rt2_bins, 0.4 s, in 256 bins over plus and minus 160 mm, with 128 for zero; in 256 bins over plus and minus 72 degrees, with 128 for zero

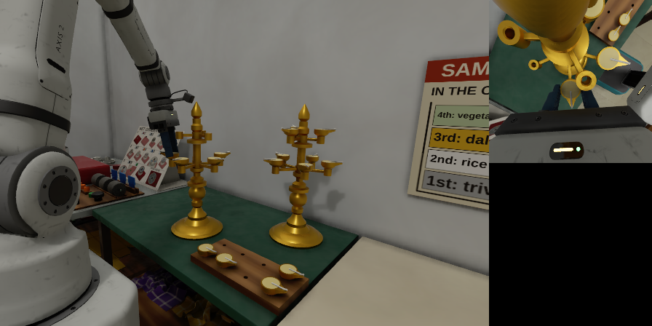R 461 201 241, 11 -17 -98, -84 -55 0, 39. Camera -26 -438 369, 78 59 -20, 61 -79 3

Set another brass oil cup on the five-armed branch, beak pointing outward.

0 128 128 127 128 128 128 136
